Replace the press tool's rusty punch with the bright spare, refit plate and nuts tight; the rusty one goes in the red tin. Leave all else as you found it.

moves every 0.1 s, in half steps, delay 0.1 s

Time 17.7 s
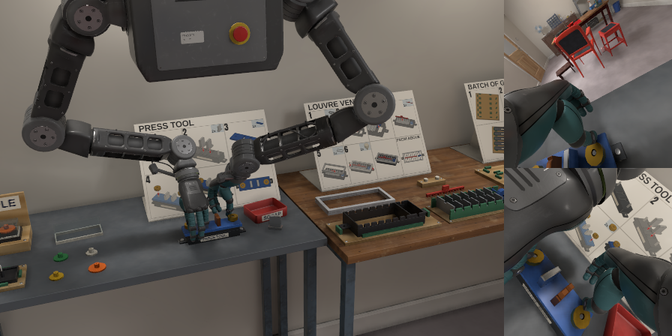C522 R474672598500600500438500579027t512532622i524574626m507574625r490540566e573589570 L458672574500600500460500592042t499482622i524426625m506426626r490460566e372595573

R507502471t508491502 L499500531t507501502
R516504467t506488502 L489500517t516497503
R528504483t502485503 L481500513t517496502
R534502500t497485502 L477500508
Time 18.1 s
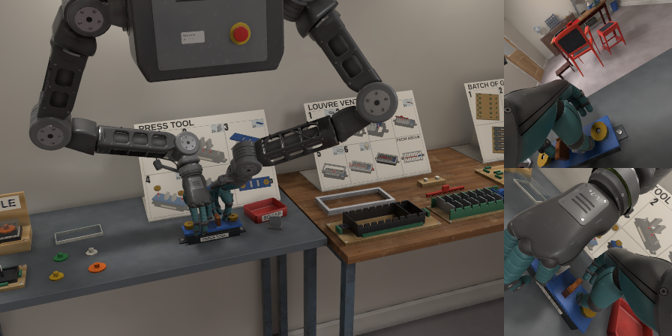C522 R476672593500600500439500579034t524525624i524574626m507574625r490540566e575587569 L457672579500600500461500592041t508482624i524426625m506426626r490460566e372595575

R527500514t493489501 L472500496t509498500
R520500523t492493500 L474500484t510497500
R508500529t490498500 L481502472t510494500
R497500530t491504500 L494502465t508491500
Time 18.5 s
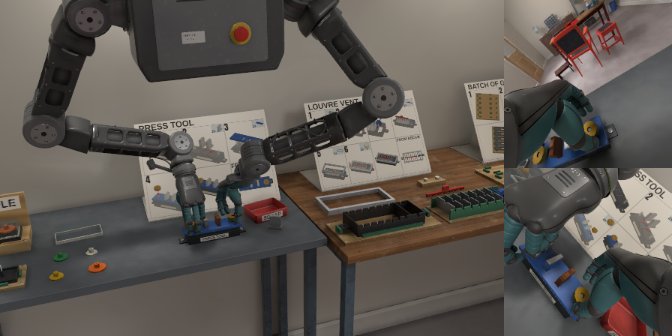C522 R480672596500600500439500579050t519509625i524574626m507574625r490540566e578585571 L452672578500600501461499592047t515488625i524426625m506426626r490460566e368593573

R486500525t492508500 L508500467t505489500
R477500520t496512499 L520498475t501488499
R471498508t500514499 L529498486t497490499
R468498497t505515500 L532498497t494493499
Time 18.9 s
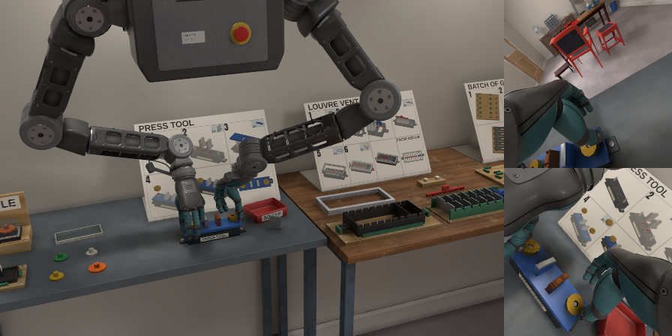C522 R477672600501600500438500579047t504512623i524574626m507574625r490540566e576587572 L454672572500600500461500592036t525477624i524426625m506426626r490460566e369594571

R472498483t510513500 L528500510t492498500
R481498473t513508501 L523500521t489503500
R491500466t515502501 L510500528t489507501
R506500466t513495502 L499502531t491511501
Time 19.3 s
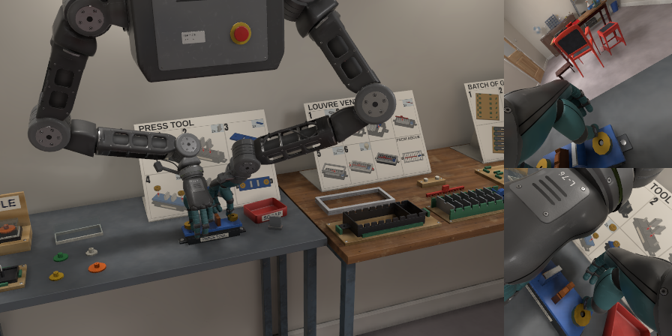C522 R474672597500600501438499579028t511531622i524574626m507574625r490540566e573589570 L459672574500600500461500592027t518468623i524426625m506426626r490460566e372595573

R520504475t508490502 L485502529t494514502
R527504485t503487502 L475502522t499516502
R529504502t497485502 L469502507t502514502
R528502512t494487501 L468502495t506510501
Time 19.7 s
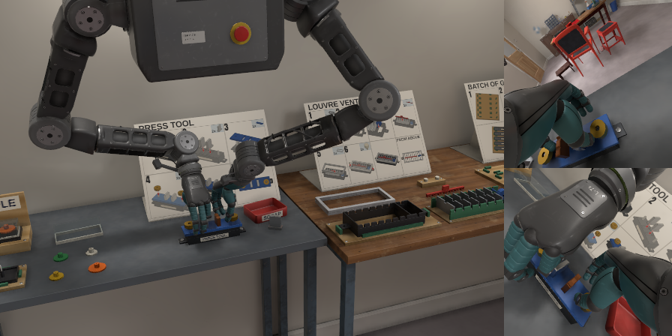C522 R478672593500600500439500579037t526522624i524574626m507574625r490540566e576586568 L455672579500600500461500592042t506483624i524426625m506426626r490460566e370594575

R520500525t493491501e517496522 L476500482t509505501
R512500531t491496500 L487500475t510499500
R497500532t490502500 L500500473t507495500
R484500526t490508500 L509500471t505491500
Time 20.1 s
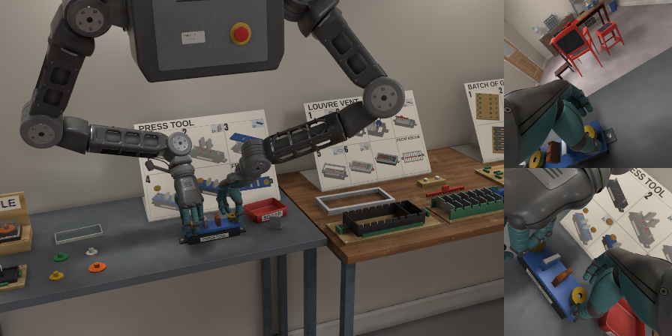C522 R480672597500600500439500579052t518507625i524574626m507574625r490540566e578585572 L452672576500600500461500592052t516492624i524426625m506426626r490460566e367593572

R473500519t493512499 L519500477t502488500
R471498508t499515499 L528500483t498485499
R471498493t505516500 L533498495t494484499
R472498481t511514500 L533498510t492487499
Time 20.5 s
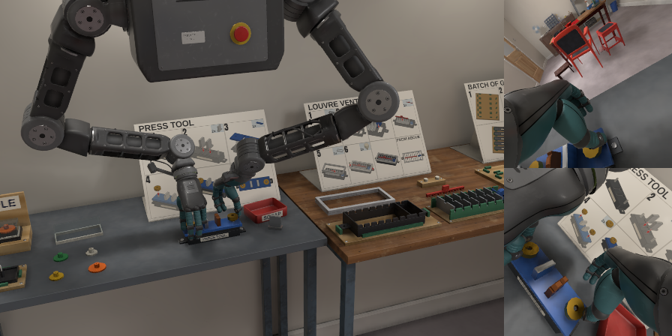C522 R476672600501600501438500579041t504518623i524574626m507574625r490540566e575588572 L455672573499600500461500592042t528483624i524426625m506426626r490460566e370594571

R484498470t513509501 L529498521
R496500463t515502501 L518500530t487499500
R511502470t511494502 L500502534t486506501
R521502479t506489502 L485502531t488511501
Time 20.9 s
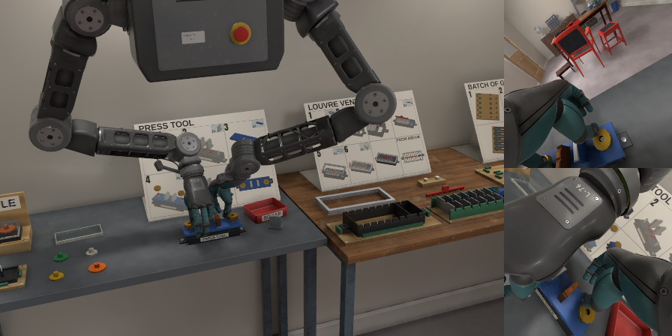C522 R474671594500600500439500579026t519533622i524574626m507574625r490540566e574588569 L458672576500600500461500592025t515466621i524426625m506426626r490460566e373595574

R528502490t501486502 L475502522t492515502
R530502498t497486502 L469502514t498517503
R526498495t494488502 L472498517t504515503
R522494488t492491501 L479494523t509510502
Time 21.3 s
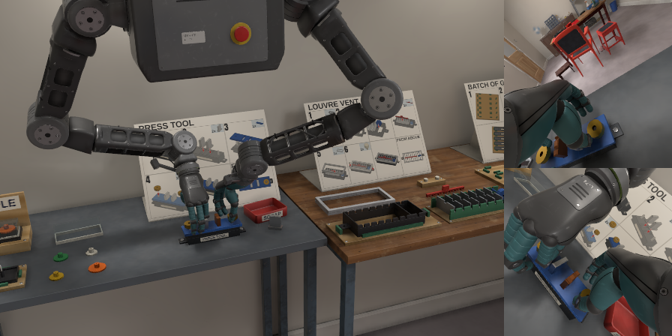C522 R480671593500600500439500579042t521518625i524574626m507574625r490540566e578585569 L454672580500600500462500592042t505483624i524426625m506426626r490460566e370594575

R512496487t493497500 L491494516t509503501
R504498493t497502499 L498498506t506497500
Rt498504500 Lt504495500
Rt500504500 Lt502495500
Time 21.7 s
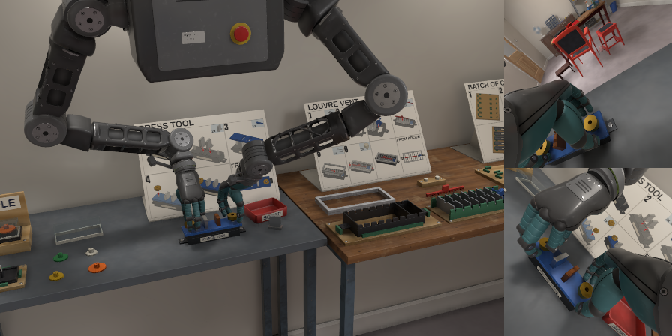C522 R481671591500600500439500579042t515517624i524574626m507574625r490540566e579583568 L452671582500600500461500592043t514483625i524426625m506426626r490460566e369593576

R499500502 L499500498
R497504518 L497504482
R494508534e496514522 L495508467
R493506538 L496506463
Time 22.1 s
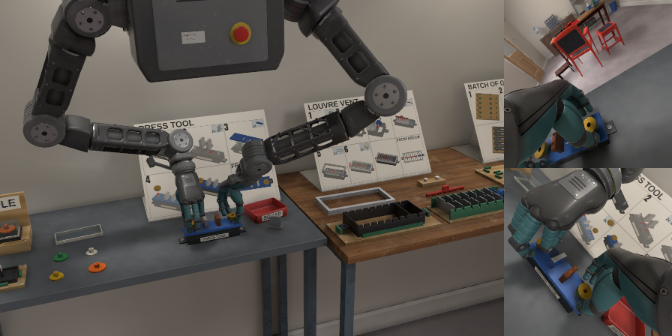C522 R481672594500600500439500579043t515516625i524574626m507574625r490540566e579584570 L452672579500600500461500592043t514484625i524426625m506426626r490460566e368593574

R494502534 L498502464
R488500528t500508499 L507500469t500493499
R479500521t501511499 L517500472t499489499
R472498510t504513499 L527500481t497487499
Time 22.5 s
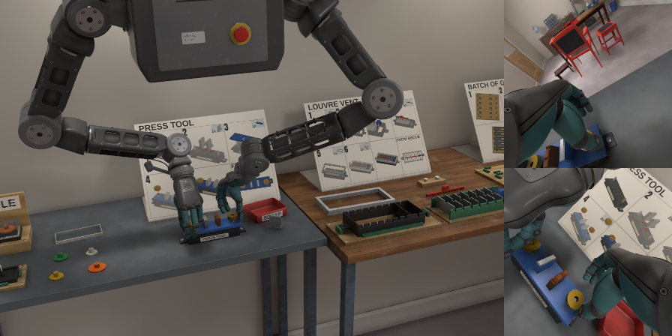C522 R479672600501600500439500579046t509513624i524574626m507574625r490540566e577587573 L452672574499600500461499592048t521488625i524426625m506426626r490460566e367593571

R469498499t507513499 L533498489t493486498
R473498486t510509500 L532498505t492491498
R478500475t511503500 L525498520t490497499
R490502470t509498501 L514500529t492503500
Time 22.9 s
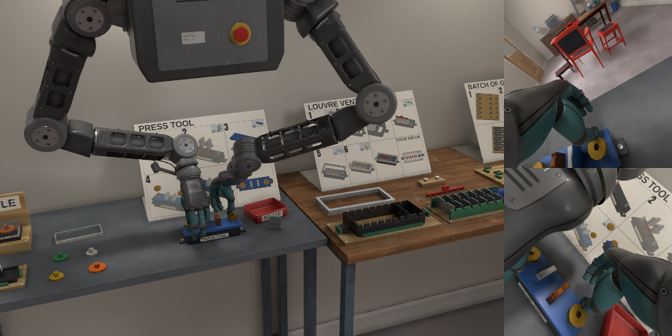C522 R474671599500600500438500579030t514529623i524574626m507574625r490540566e574589571 L458672573500600500461500592029t516470622i524426625m506426626r490460566e371595572

R499502468t506494501 L503500532t494507501
R500502471t503490502 L491502531t497510502
R501504475t500488502 L479502523t500513502
R511502478t498490502 L469502512t503512502
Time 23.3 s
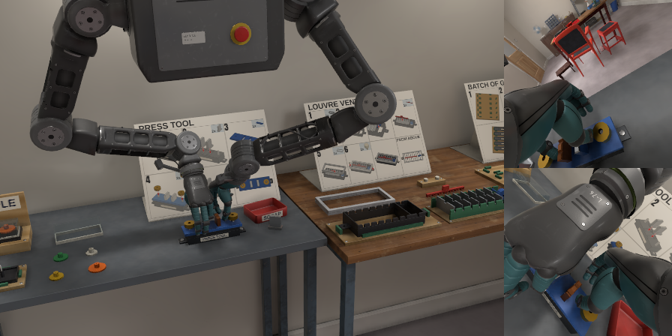C522 R474672593500600500439500579037t520522624i524574626m507574625r490540566e573588568 L457672579500600500461500592035t507476623i524426625m506426626r490460566e372595575

R523500480t496496500 L466500500t506509502
R535496487t495500500 L470500487t509506502
R537492496 L478502477t511501501
R525492501 L490502470t510496500
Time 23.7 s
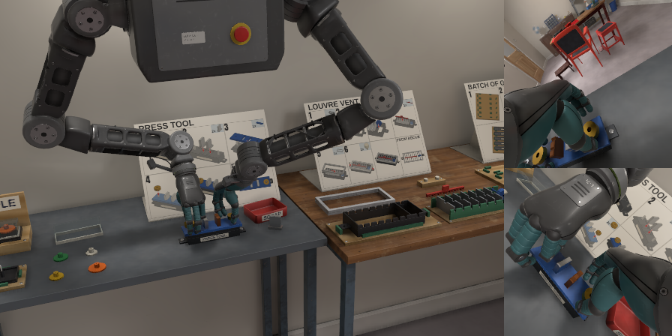C522 R480671591500600500439500579040t516519625i524574626m507574625r490540566e578584568 L452672578500600500461500592049t512490625i524426625m506426626r490460566e368593573

L503500468t508492500
R501500498 L516500474t503490499
L526500483t500489499
L533498495t496489499
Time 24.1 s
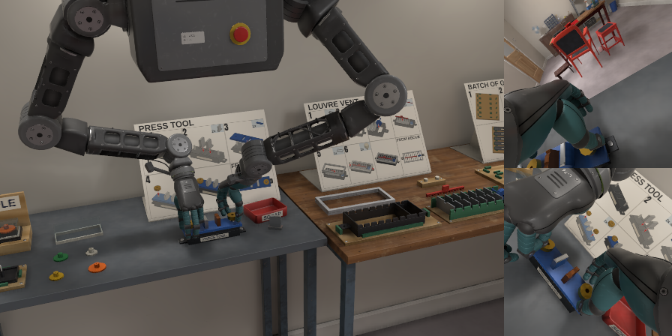C522 R481670591500600500439500579040t515519625i524574626m507574625r490540566e579583568 L453672573499600500461500592046t523487625i524426625m506426626r490460566e368593571

L534498506t493490499
L530498519
L522500532t489500500
L515502534t487506501
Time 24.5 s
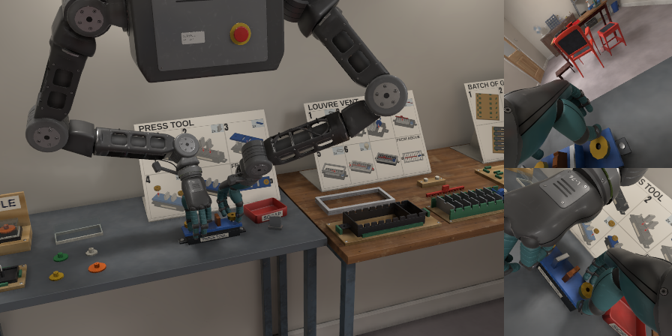C522 R481671590500600500439500579040t515519625i524574626m507574625r490540566e579583568 L458671573500600499461500592028t523469622i524426625m506426626r490460566e371595572

L509502532t488511502
L495502530t492514502
L481500528t500508501
L466496523t504503501
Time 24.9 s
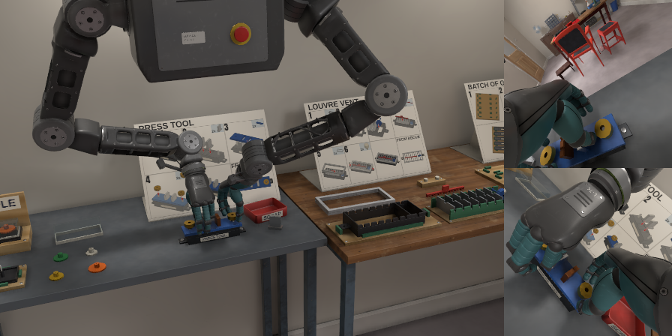C522 R481671591500600500439500579040t515519625i524574626m507574625r490540566e579583568 L459672579500600500461500592039t510480624i524426625m506426626r490460566e374596575

L459492517t505500500
L471494508
hold
hold
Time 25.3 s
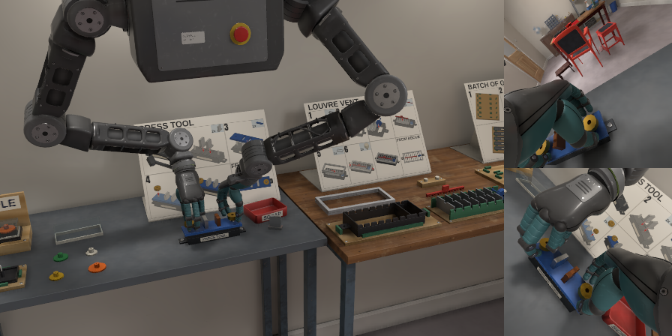C522 R481671591500600500439500579040t515519625i524574626m507574625r490540566e579583568 L452671582500600500461500592040t514481624i524426625m506426626r490460566e369593575

hold
R500500500t500506500i500493500m500494500 Lt500494500i500505500m500507499
R502500501t500513500i500488500m500488500 L500500500500498500500t500488500i500511500m500513499
R502500501500498500500t500504500i500496500m500497500 Lm500511500
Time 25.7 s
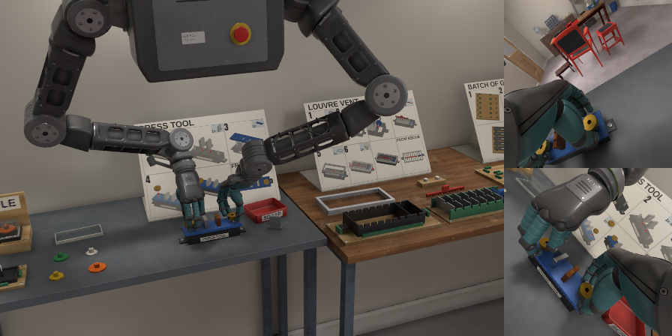C522 R481671591500600500439500579029t515524625i524568626m507569625r490540566e579583568 L452671582500600500461500592029t515476624i524431625m506432625r490460566e369593575

Rt500507499i500497499m500497499 Lt501498500i499500500m501500500
R500500500500496500500t501512496i499495498m499496498r500500497 L500500500500498500500t501494498i499498500m500500499r500500499
R500500500500492500500t501518495i499492498m499493498e505502518 L500500500500492500500t501487496i499502499m500503497r500500497
R499500502500474500500t501516495r500500497 L501500498500474500500t501485495i499505498m500506497
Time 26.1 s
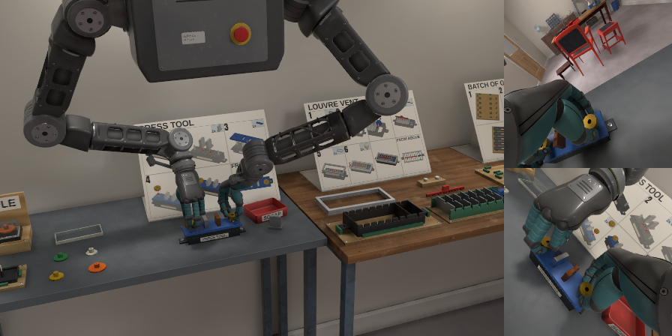C522 R481671591500600500436500577023t515528624i523566625m506566625r490540563e580583570 L452671583500600500458500591024t515473624i523433625m506434625r490460565e368593575

R499500502501450498500t501516496i499491498m500493498r500500497 L501500498500450500500t501484495i499508498m500508497r500500497
R499500502501426498500i499492498 L501500496500426500500t502485496r500500497
R498500501498408499500r500500497e527498640 L501498498501410498500
R499500502498404499500r500501497 L501498498501404498500t503484496i500506499m500506499r500500497
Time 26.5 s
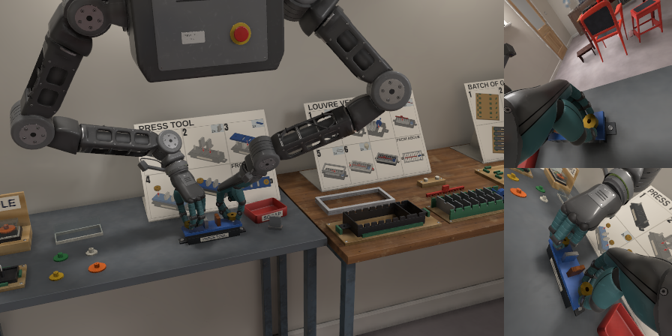C522 R481670591501600500408500539023t515528624i524565625m506566625r490540560e585583589 L452671583500600500421500562022t514473624i523435625m506435624r490460561e362590563

R501502502498406499500e500494634 L501498498501406498500i500505499r500499497
R500502500498410499500e488496611 L501500498501410498500
R502502501498410499500t501517495r500501498e476498603 L501500498501410498500
R502502501499410498500e463502596 L501500498500410500500r500499498
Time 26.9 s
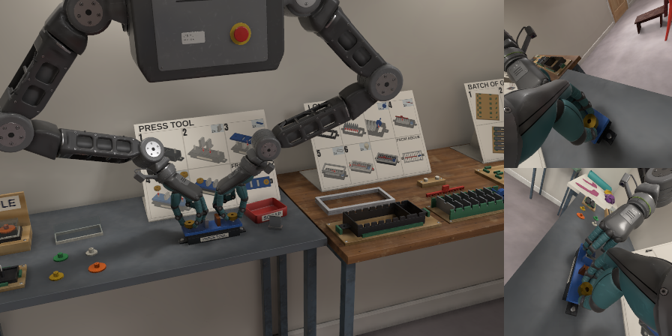C522 R481670591500600501401500483022t515528624i524565625m506565625r490541558e585582608 L452671583500600500400500509022t514472624i524435625m507435625r490459558e358587549

R500502500497410497500 L501500498500410500500
R501502498496410499500r500501499e437502600 L501500498502410501500e550486381
R500500500498410499500 L502500499502410501500t504484495m499507497r500499499e563486387
R501500498499408498500 L502500499502408501500e583484389
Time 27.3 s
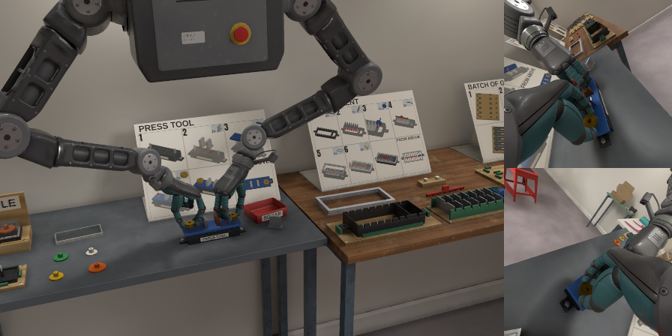C522 R481670591499600501436500423022t515528624i524565625m506566625r490543556e572582633 L452671583500600500419500442022t514472624i524434625m507435625r490458556e367583521

R500502500499404498500 L502500499500406500500e606482388
R500500500499400498500 L502500499500402500500e648472379
R500500500499398498500 L502500499502398501500e677464390
R500500500499396496500 L501500498501394502500e701452414
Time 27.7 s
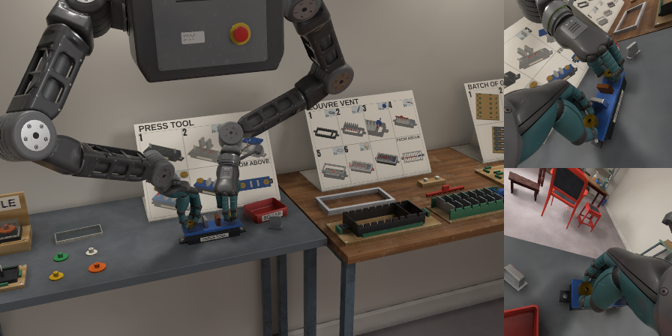C522 R481670591499600500492500400022t515528624i524565625m506566625r490543556e558584643 L452671583501600499466500406022t516472624i524434625m506436624r490457556e385580504

R499500502499394496500 L501500496499394502500e679460453
R499500502499394498500 L501500496499392502500e621488494
R499500502501390498500 L500500500501390502500t502486496i498507498e565522526
R499500502501398498500e413514485 L500500500501396502500e541540539
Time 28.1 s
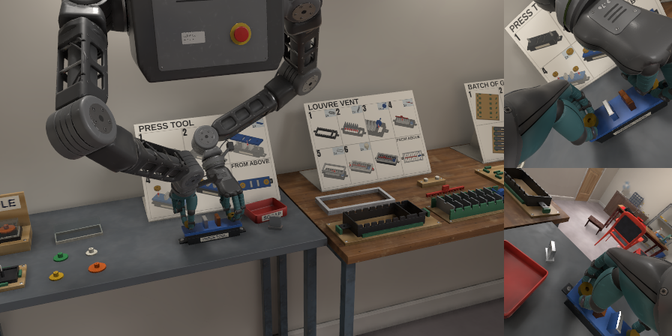C522 R481671591500600500570500429022t514528624i524565625m506566625r490543556e529585649 L452671582501600499549499413022t516471623i524433625m506435625r490457556e420575495

R498500501501436498500 L500500500501434502500
R500500500501476498500 Le511514514
hold
Rt503515496m500492497 L499500502500500500500
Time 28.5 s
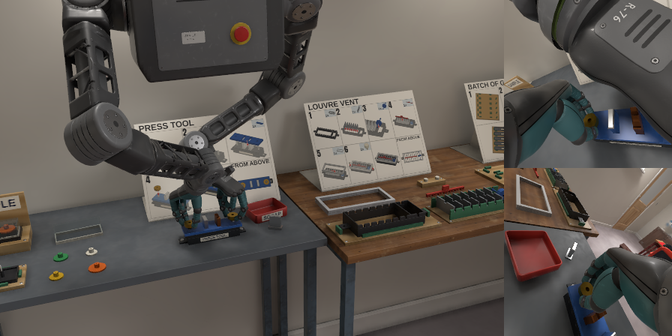C522 R481671591500600500588500452022t514529624i524565625m506566625r490543556e523587647 L452671582500600500571500430022t517471624i523433625m506435624r490457556e423579499

R500498500 L499498502t499488497i499507498m500505498
R501492498 L499492502t499491498i500505499m500504499e492502500
R504484495 L498484501e481504501
R506474495 L496474499e469504499
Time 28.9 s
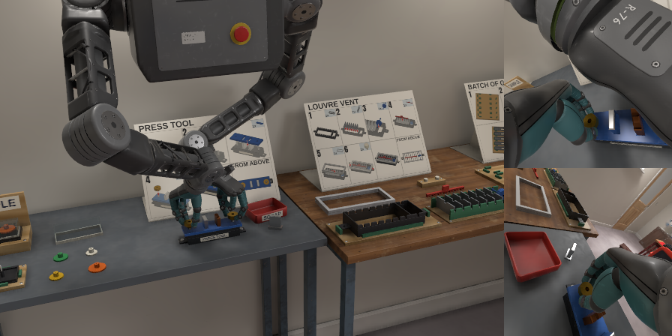C522 R482670591500600500587500452022t514528624i524565625m506566625r490543556e523587647 L452670582500600500572500430023t515472624i524434625m506435625r490457556e422579499

R514472494 L491472489e457504498
R539486489 L479486467e442496491
R566506482 L465506448e440484484
R586526478 L463524441t501488497i499506498m500505498e451480483
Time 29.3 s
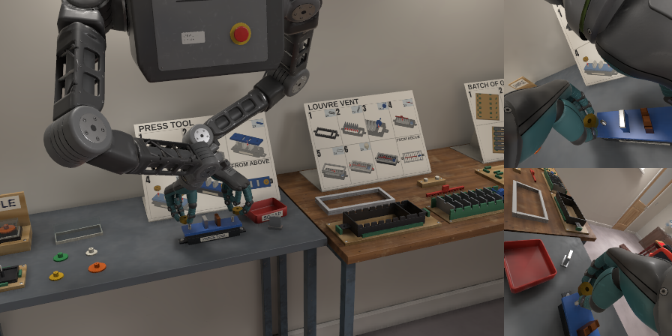C522 R489666589500600500587500451022t514528624i524565625m506566625r490543556e529585649 L448666576500600500572500430023t515472624i524434625m506435625r490457556e410578497

R586536478 L469536451t501487497i499507498m500506498
R561542485 L481544472t501485496m500507497
R529542492 L493544489
R509542498 L498542499t501484496i498508498m500508497
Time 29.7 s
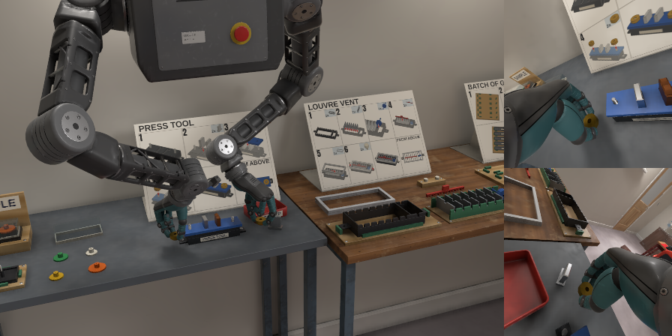C522 R502675585500600500587500451022t514528624i524565625m506566625r490543556e537587647 L444675569500600500572500430022t515472624i524434625m506435625r490457556e407578497

R502538501 L500538500
R500528500 L500528500
R500516500 L500516500
R500508500 L500508500
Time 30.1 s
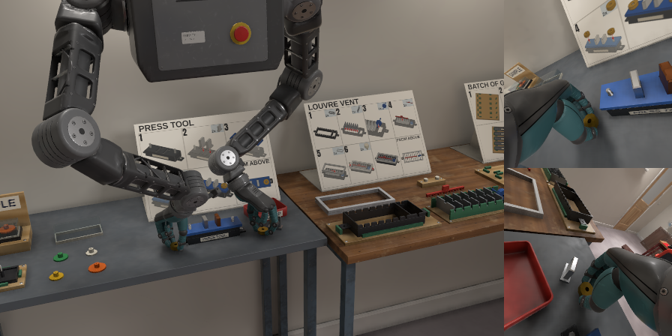C522 R502681585500600500587500451022t514528624i524565625m506566625r490543556e536588645 L444681569500600500572500430022t515472624i523434625m506435625r490457556e408581499

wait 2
Rt502511497i499494498m500495498 Lt501489497i499506498m500505498
Rt501503499i500498499m500499499 Lt500497500i500502500m500502500
R500500500t500499500i500501500m500501500 L500500500t500501500i500499500m500499500
R500496500t500497500i500504500m500503500 L500496500t500503500i500496500m500497500
R500482500t500495500i500506500m500505500 L500484500t500506500i500494500m500494500r500500501
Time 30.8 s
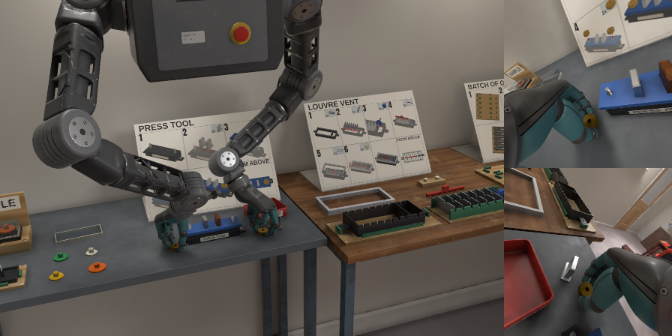C522 R502681585500600500587500451025t515526624i524566625m506567625r490543556e536588645 L444681569500600500572500430025t515473625i523433625m506434625r490457556e408581499

R498468501500502500500t500481500i500518500m500519500r500498505 L500468500500502500500t500507500i500492500m500492500r500502505
R487454500500508500500i500517500r500499505 L498450501500508500500t500505500i500497500m500495500r500501505
R473446500500516500500r500500506 L495440503500520500500t500502500r500501505
R442454499500534500500m500504500r500499505 L486442504500544500500r500501505
